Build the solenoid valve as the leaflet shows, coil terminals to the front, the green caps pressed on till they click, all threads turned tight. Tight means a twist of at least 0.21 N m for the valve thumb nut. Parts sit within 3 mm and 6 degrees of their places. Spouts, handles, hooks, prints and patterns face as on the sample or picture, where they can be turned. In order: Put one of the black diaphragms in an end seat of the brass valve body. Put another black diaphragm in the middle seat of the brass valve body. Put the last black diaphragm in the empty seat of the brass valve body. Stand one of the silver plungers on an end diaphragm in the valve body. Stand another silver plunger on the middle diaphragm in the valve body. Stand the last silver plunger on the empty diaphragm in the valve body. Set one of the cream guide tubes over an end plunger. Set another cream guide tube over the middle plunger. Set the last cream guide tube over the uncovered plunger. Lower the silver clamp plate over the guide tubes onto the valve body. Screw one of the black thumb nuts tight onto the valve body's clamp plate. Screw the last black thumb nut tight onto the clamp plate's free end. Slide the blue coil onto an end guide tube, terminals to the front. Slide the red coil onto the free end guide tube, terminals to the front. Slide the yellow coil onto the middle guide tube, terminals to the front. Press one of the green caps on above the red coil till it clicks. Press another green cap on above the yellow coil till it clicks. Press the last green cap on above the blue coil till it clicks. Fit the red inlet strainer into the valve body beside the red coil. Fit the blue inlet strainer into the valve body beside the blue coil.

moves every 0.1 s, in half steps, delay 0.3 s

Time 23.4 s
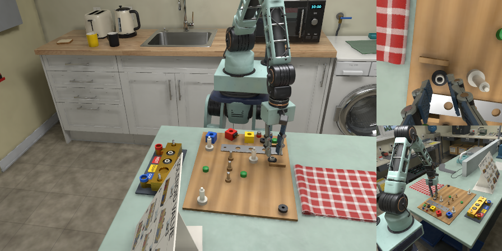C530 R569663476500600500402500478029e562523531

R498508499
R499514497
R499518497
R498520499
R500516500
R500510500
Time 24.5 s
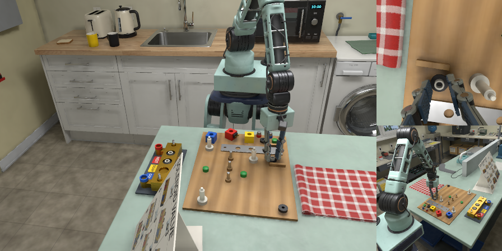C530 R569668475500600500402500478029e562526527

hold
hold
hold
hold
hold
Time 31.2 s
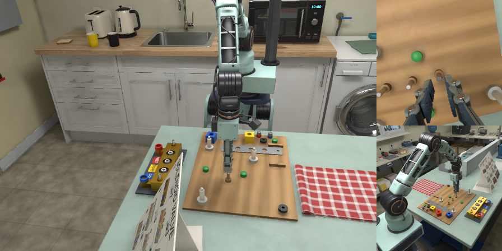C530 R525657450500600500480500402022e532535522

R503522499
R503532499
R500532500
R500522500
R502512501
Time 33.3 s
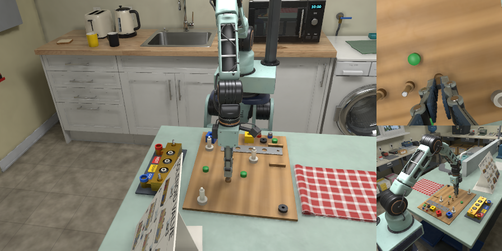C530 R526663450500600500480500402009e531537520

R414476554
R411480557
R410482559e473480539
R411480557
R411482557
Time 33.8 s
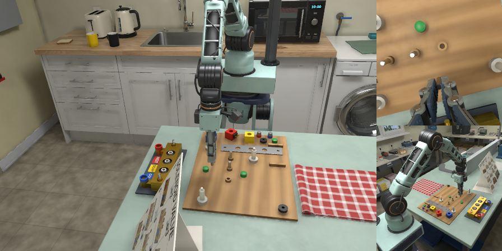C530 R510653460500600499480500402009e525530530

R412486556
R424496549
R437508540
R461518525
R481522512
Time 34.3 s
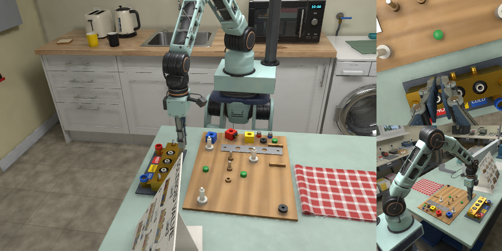C530 R486648476501600500480500402009e516525540

R496514502
R500504500
hold
hold
R500506500
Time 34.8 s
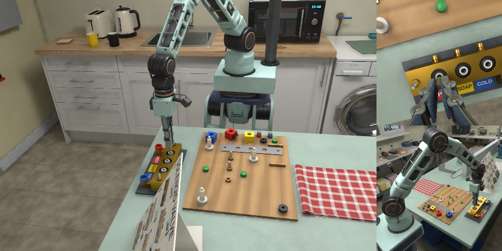C530 R476652482501600500480500402009e511527542

R498514499
R498518499
R498516499
R500514500
R500514500
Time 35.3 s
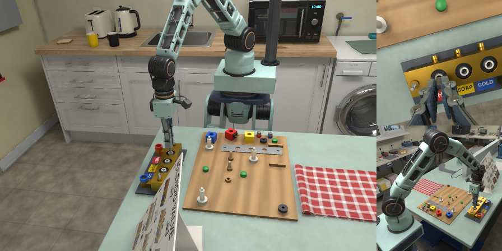C530 R476654482500600500480500402009e511528542

hold
hold
hold
R500502500500500500510
hold
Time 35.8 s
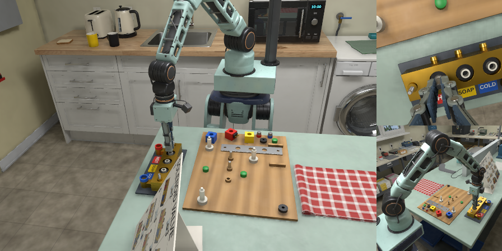C530 R476657481500600500480500402009e510530540

hold
hold
R500494500
R500482500
R506472499
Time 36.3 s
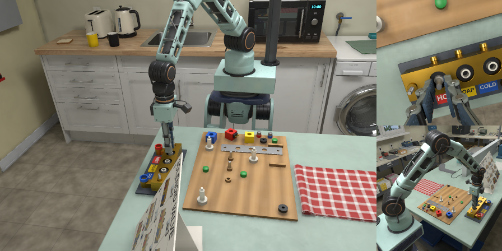C530 R476657481500600500480500402019e510530540

R512464496
R533466490500500500503
R560478481
R583490474
R596498468
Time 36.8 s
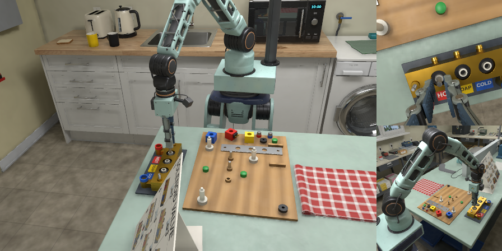C530 R478651481500600500480500402019e512527542

R601504467
R601506467
R601506467
R603508468
R592514471
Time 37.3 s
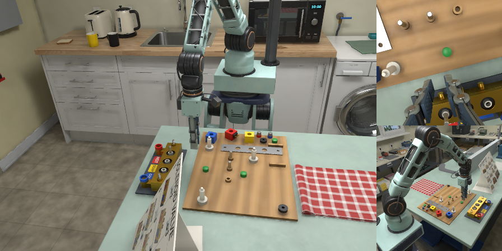C530 R499649474500600500480500402022e522523540

R578524474
R555528480
R530526490
R509518496
R502510501
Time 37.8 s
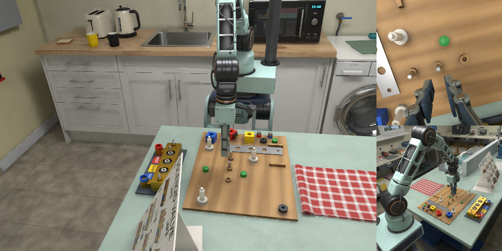C530 R526653466500600500480500402022e532524533

hold
hold
hold
R500508500
R500518500
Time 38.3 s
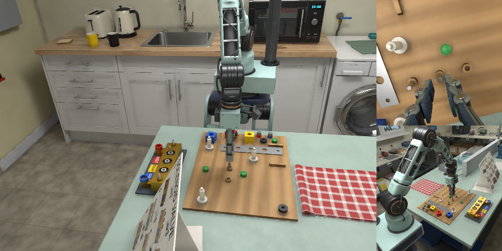C530 R529657465500600500480500402022e533526530

R498528499
R498532499
R501528498
R500518500
R500508500
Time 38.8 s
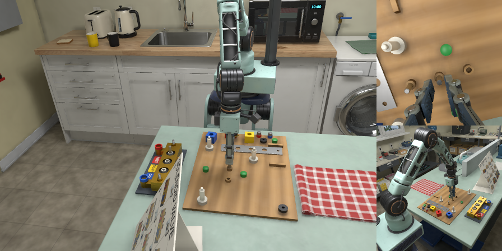C530 R529660465500600500480500402022e533528528

hold
hold
R500500500500500500478
hold
hold
hold
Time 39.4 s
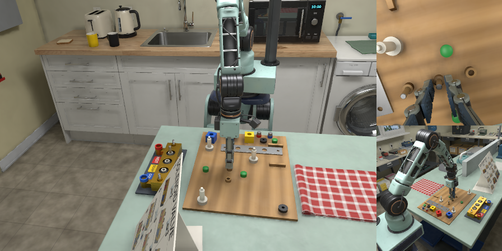C530 R529664465500600500480500402022e532530526

hold
hold
hold
hold
R500488500
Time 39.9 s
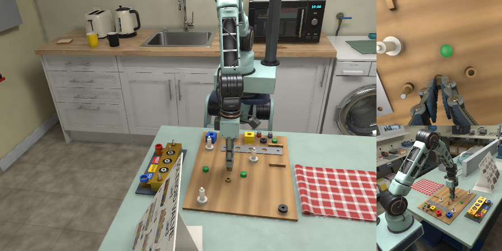C530 R529665465500600500480500402009e532530526

R499478502
R489468502
R472462503
R443462504
R417468507
R405476508
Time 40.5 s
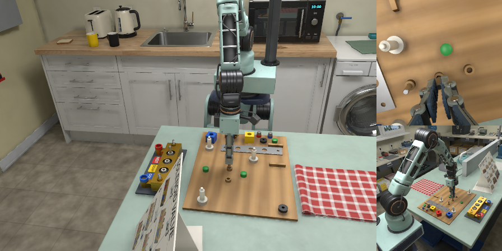C530 R528661465500600500480500402009e532528528

R400478508
R398480508
R398482508
R398484508e465512506
R402486509
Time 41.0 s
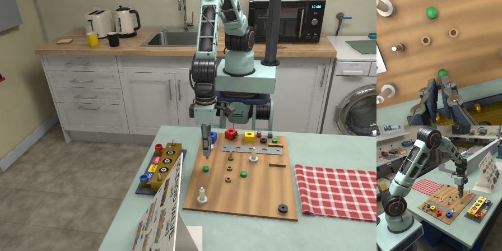C530 R509653467500600500480500402009e523527534

R413496506
R430510505
R458518502
R483520501
R496512500
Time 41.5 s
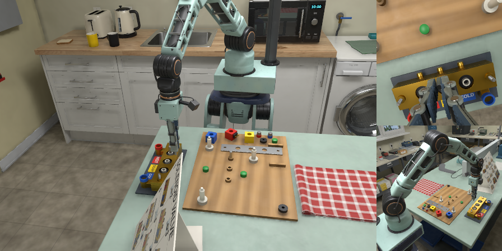C530 R480649469501600500480500402009e513531536

hold
R500500500
hold
hold
R500506500
R497514501
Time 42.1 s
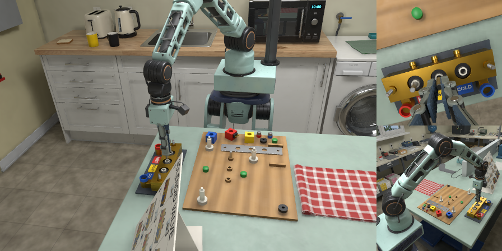C530 R474652469500600500480500402009e509534535

R497516501
R498516499
R500514500
R500514500
hold
hold
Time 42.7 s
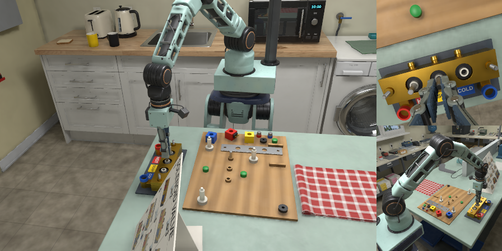C530 R474655469500600500480500402009e508536534

hold
R500502500500500500510
hold
hold
hold
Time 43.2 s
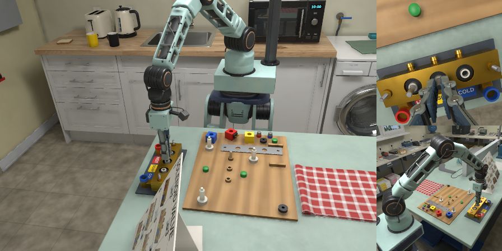C530 R474657469500600500480500402009e508536534

R501496498
R501488498
R503476499
R510466504
R523464505500500500503
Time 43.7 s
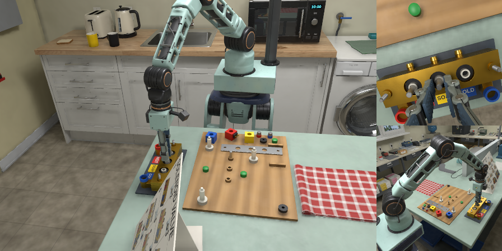C530 R474657469500600500480500402019e508536534

R553472510
R583484515
R601496517
R607502518
R610506520
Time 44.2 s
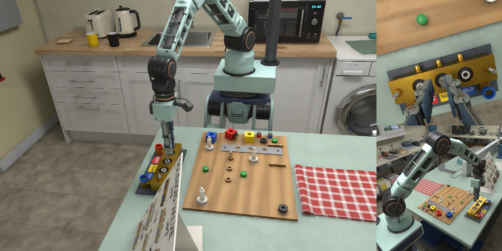C530 R480649470500600500480500402022e512530537

R609506519
R610506520
R607508518
R594518517
R579526514
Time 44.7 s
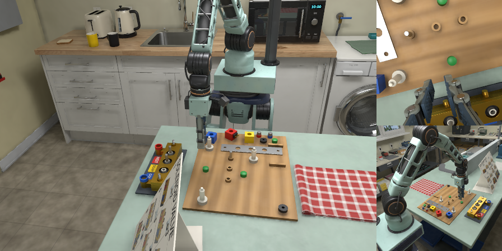C530 R508650475499600500480499402022e526521540

R548528509
R524526503
R506516502
hold
R498500499
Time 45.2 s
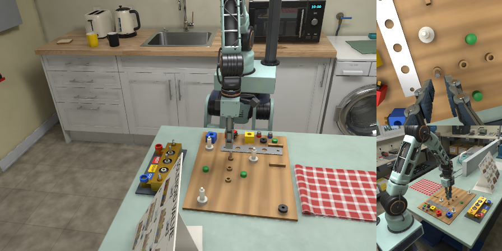C530 R531654479499600500480500402022e535519539

hold
hold
R500508500
R500518500
R500528500
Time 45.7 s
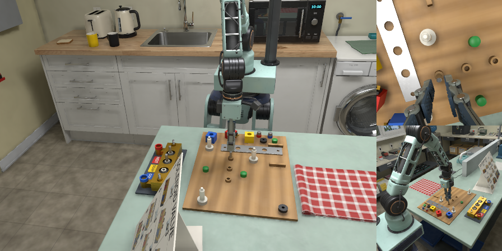C530 R532657479500600500480500402022e535520538

R500532500
R499526502
R498518499
R500508500
hold
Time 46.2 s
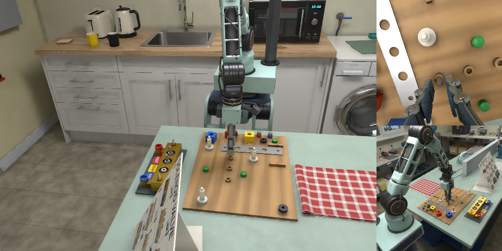C530 R532662479500600500481500402022e534522534

R500500500
R500500500500500500478
hold
R500500500
hold
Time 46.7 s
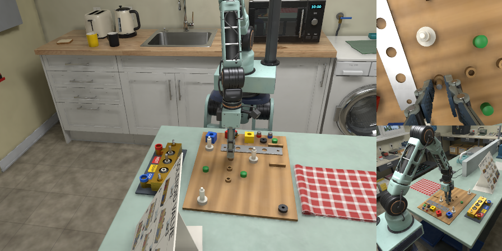C530 R532664480500600500480500402022e534523533

hold
hold
hold
hold
R500490500
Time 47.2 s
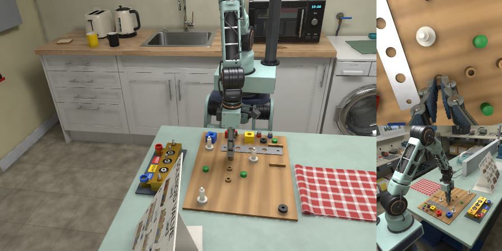C530 R532664479500600500480500402009e534523533

R498478499
R491466492
R479462482
R457466463
R437472446
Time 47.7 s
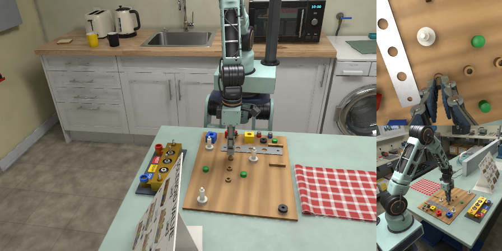C530 R532662479500600500481500402009e534522534

R425478438
R418482439
R413484447
R409484457
R404484468
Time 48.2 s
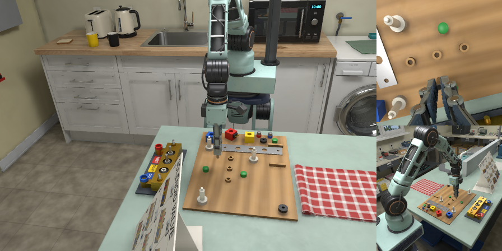C530 R516653467500600501480501402009e528525534

R401484477
R399486488
R400488498
R412500501
R429512500
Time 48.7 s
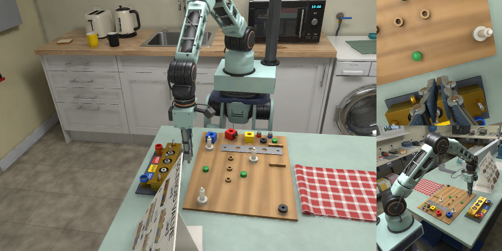C530 R493649457501600500480501402009e517534530

R456520498
R481520500
R496512500
hold
hold
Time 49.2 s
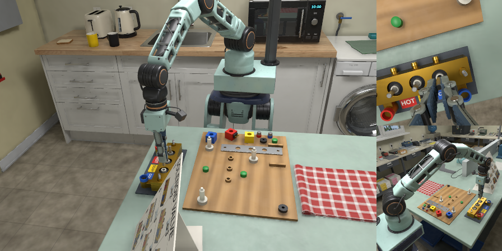C530 R472651457501600500480500402009e507542529

hold
R500508500
R500514500
R500518500
R500516500
R500514500
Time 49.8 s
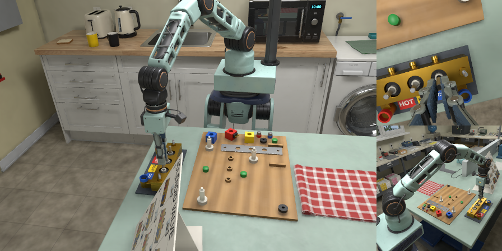C530 R472653457500600500480500402009e507543528

R500512500
R500508500
R500504500
hold
hold
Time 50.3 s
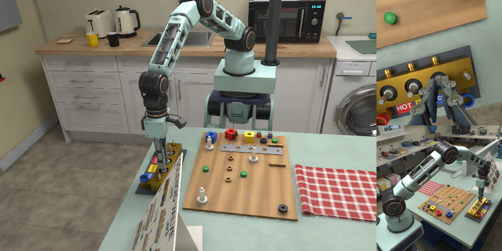C530 R472657457500600500480500402009e506545527

hold
R500502500500500500510
hold
R500500500
hold
R500498500
R500490500
